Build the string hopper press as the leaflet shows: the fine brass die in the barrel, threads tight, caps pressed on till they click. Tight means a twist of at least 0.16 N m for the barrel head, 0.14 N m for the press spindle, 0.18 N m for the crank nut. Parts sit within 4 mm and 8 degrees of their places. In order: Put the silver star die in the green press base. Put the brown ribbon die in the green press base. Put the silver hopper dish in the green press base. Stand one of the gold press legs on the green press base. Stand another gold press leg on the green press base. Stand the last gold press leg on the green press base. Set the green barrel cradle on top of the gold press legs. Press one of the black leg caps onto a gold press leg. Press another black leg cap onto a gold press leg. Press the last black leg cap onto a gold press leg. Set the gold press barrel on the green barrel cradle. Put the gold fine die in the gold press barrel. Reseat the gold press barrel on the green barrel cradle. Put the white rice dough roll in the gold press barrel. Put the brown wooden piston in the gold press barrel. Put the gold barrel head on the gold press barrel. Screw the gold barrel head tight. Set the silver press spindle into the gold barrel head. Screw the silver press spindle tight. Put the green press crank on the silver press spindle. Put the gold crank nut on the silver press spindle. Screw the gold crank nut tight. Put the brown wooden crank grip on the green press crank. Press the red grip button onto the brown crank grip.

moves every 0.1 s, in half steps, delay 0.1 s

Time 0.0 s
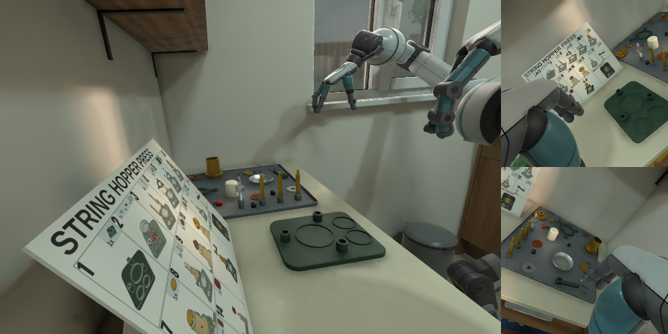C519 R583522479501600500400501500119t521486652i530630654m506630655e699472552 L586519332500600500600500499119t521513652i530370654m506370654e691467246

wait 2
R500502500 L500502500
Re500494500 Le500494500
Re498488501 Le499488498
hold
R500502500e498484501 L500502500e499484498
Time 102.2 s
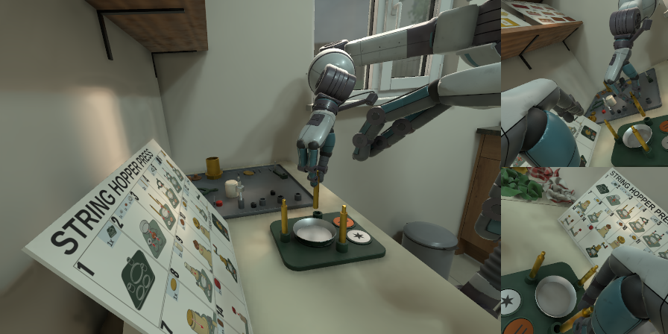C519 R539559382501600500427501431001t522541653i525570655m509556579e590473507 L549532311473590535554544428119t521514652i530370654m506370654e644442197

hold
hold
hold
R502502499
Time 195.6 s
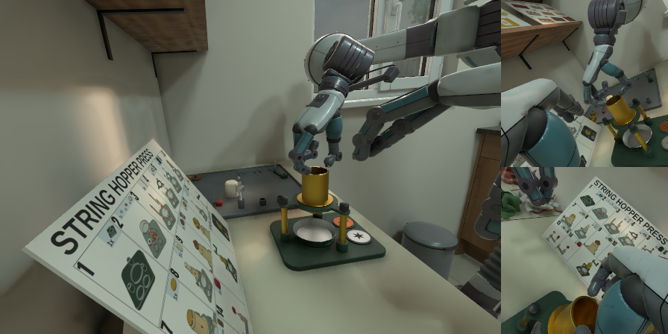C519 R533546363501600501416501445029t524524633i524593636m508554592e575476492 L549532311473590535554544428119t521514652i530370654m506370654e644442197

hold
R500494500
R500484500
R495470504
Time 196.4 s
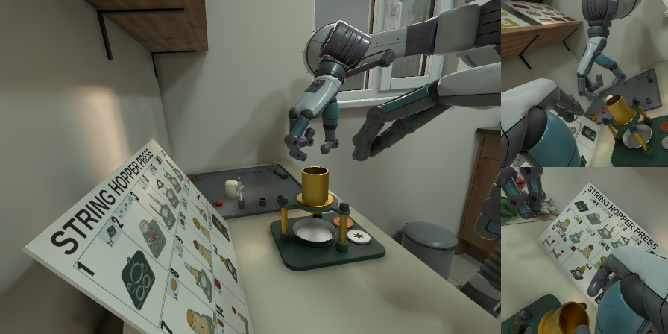C519 R530537366500600501416501445030t524524633i524593636m508555593e577470494 L549531311473590535554544429119t521514652i530370654m506370654e644442197

R451464538
R457472535
R464478529
R475486520498500501500
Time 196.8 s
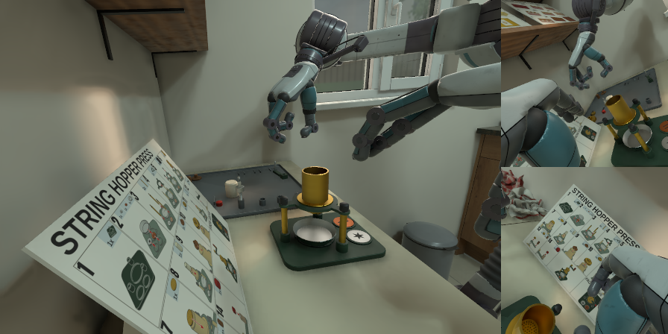C519 R520530374501600501417501445030t524524633i524593636m508555593e580467498 L549532311473590535554544429119t521514652i530370654m506370654e644442197

hold
hold
hold
R500500500
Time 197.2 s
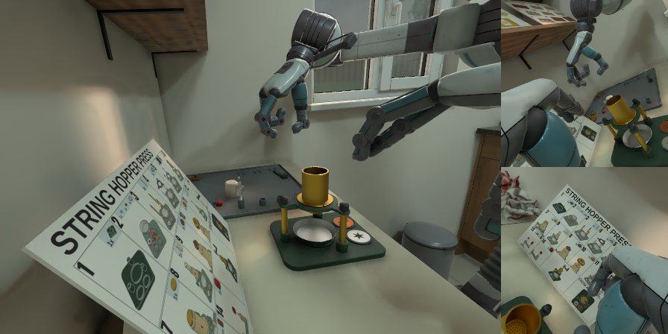C519 R518528376500600500417500445030t524524633i524593636m508555593e581467498 L549532311473590535554544429119t521514652i530370654m506370654e644442197

hold
Rt501498504i500504506m500500505
Rt501489515i502515516m499502525
Rt501475519i504528518m498527550
Rt499468514i506529511m500566554
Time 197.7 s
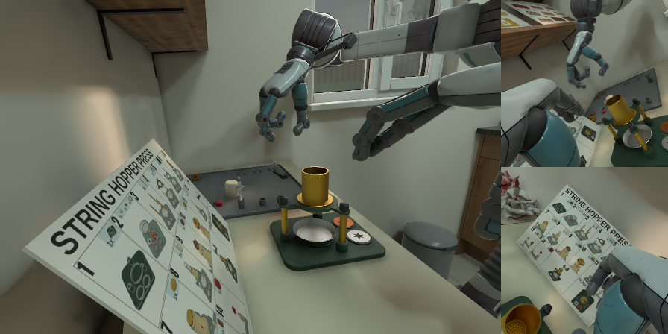C519 R518528376500600500417500445050t525513647i526610651m507557619e581467499 L549532311473590535554544428119t521514652i530370654m506370654e644442197

Rt499475505i506516503m502565535
Rt497487500i506504500m502548512
Ri504503499m502522500
Rt498497499i502504499
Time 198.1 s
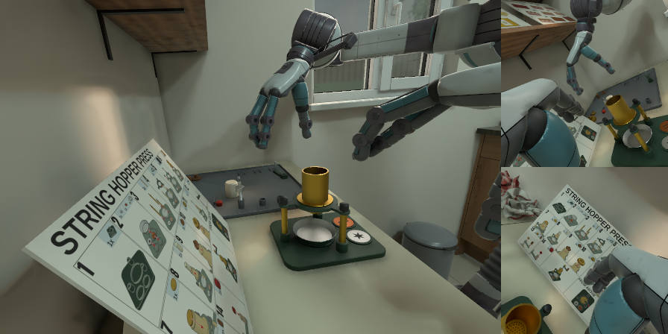C519 R518528376500600500417500445118t522488652i533626654m509626655e581467498 L549532311473590535554544428119t521514652i530370654m506370654e644442197

hold
R502494499t500507501i500494501m500496500
R505484496t500512501i500489501m500491500
R514484488t500514501i500487500m500488500e496484495
